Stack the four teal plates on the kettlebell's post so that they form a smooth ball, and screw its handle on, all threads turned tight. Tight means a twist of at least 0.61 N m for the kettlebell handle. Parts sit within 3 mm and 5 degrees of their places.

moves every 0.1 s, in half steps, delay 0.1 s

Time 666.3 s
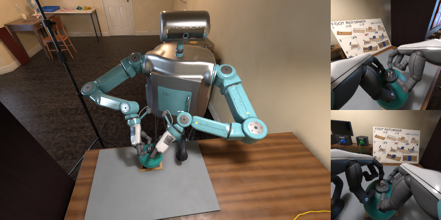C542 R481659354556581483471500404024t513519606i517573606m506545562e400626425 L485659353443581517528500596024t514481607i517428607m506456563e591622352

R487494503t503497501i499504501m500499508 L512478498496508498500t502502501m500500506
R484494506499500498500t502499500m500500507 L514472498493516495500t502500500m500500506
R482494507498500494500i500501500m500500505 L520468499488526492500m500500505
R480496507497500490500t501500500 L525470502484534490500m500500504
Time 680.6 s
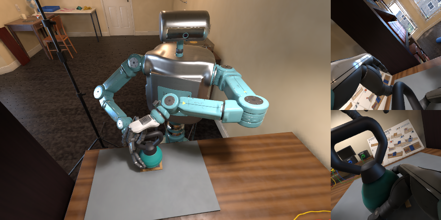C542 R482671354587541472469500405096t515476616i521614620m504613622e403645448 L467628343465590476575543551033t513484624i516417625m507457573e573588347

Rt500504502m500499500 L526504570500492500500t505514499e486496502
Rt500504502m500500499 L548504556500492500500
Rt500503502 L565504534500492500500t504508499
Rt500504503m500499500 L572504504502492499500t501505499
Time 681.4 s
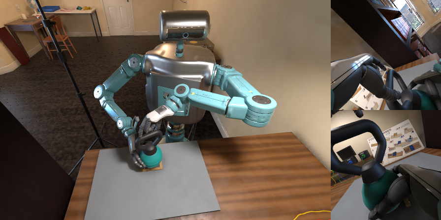C542 R482671354587541472470500405096t515482620i521615619m504614622e404645448 L483628354467590473569543559052t520501624i515412626m507457574e582588347

Rt501541503i499472506m500482502 L486502431500494500500t494496500
Rt501539503 L462500440500492500500t494494500
L442500460500492500500t494493500
L433498483498492501500t495493500
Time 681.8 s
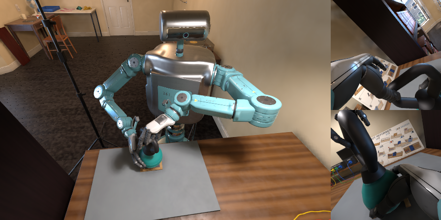C542 R482671354587541472469500405096t515487621i521612620m504612622e403645448 L483629339470591471565542563052t517501624i515412626m507457574e584589347

L433498510498494501500t497492500e422498501
L443498535500494500500t501493501e421492506
L459500556500492500500t504493501e433494507
L480500569500492500500t508496501e442496510
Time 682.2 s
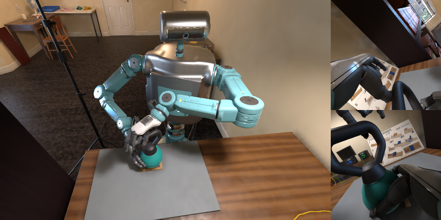C542 R482671354587541472469500405096t515487621i521612620m504612622e403645448 L471629338471591469562542566047t508496623i515412626m507457574e569588347

L507504576500492500500t509500501e460496508
L534504565500492500500t508504501
L557504549500492500500t506506500
L569502523500492500500t503507500
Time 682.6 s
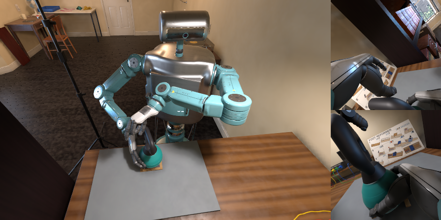C542 R482671354587541472470500405096t515487622i521612620m504613622e403645448 L469628351472591468559542569038t514487625i515412626m507457574e561587348

L571502494500492500500t500507499e550498494
Rt500536502m500481503 L563502470500492500500t497507499e563496494
L551502449502492499500t496507499e566498497
L529502436502492499500t494505500e550500500
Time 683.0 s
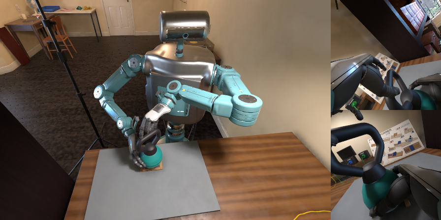C542 R482671354587541472470500405096t515488622i521613619m504613622e403645448 L484629353474590466554543573044t521493624i515412626m507457574e571587347

R502500499 L504502428499492498500
L477500433499494498500t494499500
L453500445500494500500t494496500
L439498468498494501500t495494500
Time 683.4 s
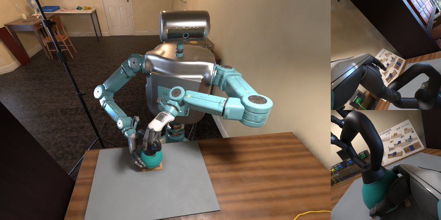C542 R482671354587541472470500405096t515488622i521613619m504613622e403645448 L486629340477591465550542576053t517502624i515412626m507457574e577588347

L431498493498492501500t497492500e424498507
L435498519498492501500t501492500e418494512
L445498544500492500500t505493501
L467502563500492500500t508495501
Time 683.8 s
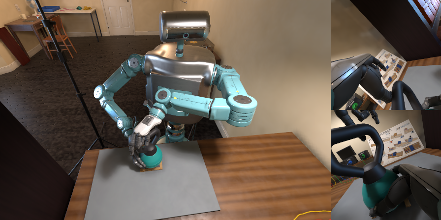C542 R482671354587541472469500405096t515488622i521613619m504613622e403645448 L473629337479591463546542578047t507496623i515412626m507457574e563588348

Rt499535502i500472506 L488504573501492502500t509499501
L517504569501492502500t508503501
L542502559500492500500t506506500e494492502
L558502540499492498500t503507500
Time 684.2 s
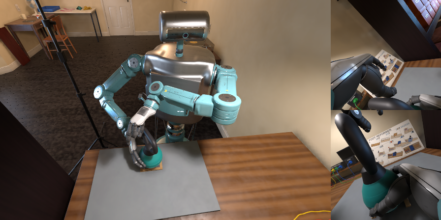C542 R482671354587541472470500405096t515488622i521613620m504613622e403645448 L470629350480591463541542581038t516487624i515412626m507457574e553589350

L561502516499492498500t500507500
L556502497500492500500t497506500
L548500485500492500500t497506499
L530504485509494495500t496505499
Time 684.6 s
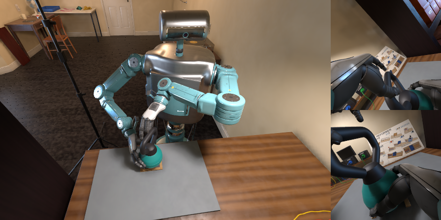C542 R482671354587541472470500405096t515488622i521613620m504613622e404644448 L482629354483590461536543583044t520493625i515412626m507457574e557588349

L507508489523498491500
L491512492532500486500e510500497
L486514493537500484500
L486514496537500484500t497500500
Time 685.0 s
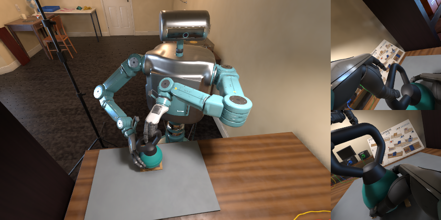C542 R482671354587541472470500405096t515488622i521613620m504613622e403645448 L485631353489596474536528589049t518498624i515412626m507457574e562589348

L487514498537502484500t498498501
L490512498528502489500t499497501
L494506500515500495500
Rt499534502i499471506m501480503
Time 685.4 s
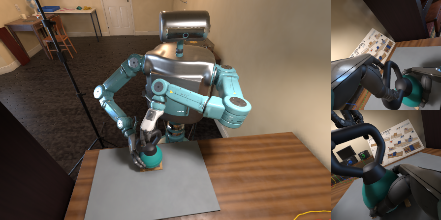C542 R482671354587541472470500405096t515488622i521613620m504613622e403645448 L483634353500600498538502592048t515497624i515412626m507457574e561591348

hold
hold
L502500499500542500500
L502500499500584500500e572510489
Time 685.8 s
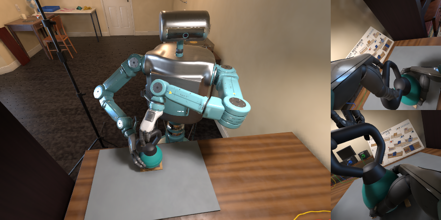C542 R482671354587541472470500405096t515488622i521613620m504613622e403645448 L483634353500600500538500593046t516495625i515412626m507457574e560591348

L503500500501602502500
L498500501500602500500t499497500i501504500
L500500500498602501500t499491500i501511500m500500497
L500500500500602503500t500484499i502517499
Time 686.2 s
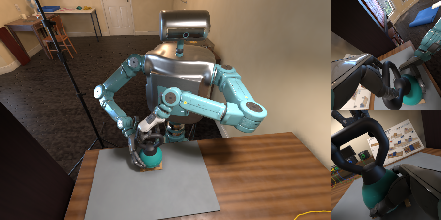C542 R482671354587541472470500405096t515488622i521613620m504613622e403644448 L483634353501600501587499549046t516495625i514412625m507457574e575595346

L502500499501602502500t500487499i501512500m500500497
Rt499533502 L500500500500600500500t500495499i501504500m500500497
L500500500498586501500t498502500i500498501m500500497
L500500503498572501500t493504500i502497500m500500497
